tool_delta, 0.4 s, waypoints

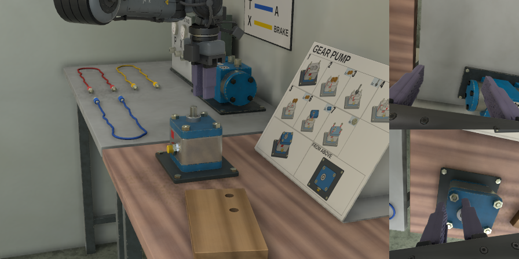R 21 335 1330, 0 100 0, 61 0 -79, 26. L 38 285 1625, 0 100 0, -29 0 96, 94. Base. Camera 500, 0 31 95, 100 0 0

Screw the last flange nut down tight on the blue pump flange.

R500501434500500500534 L500500500 B500500500
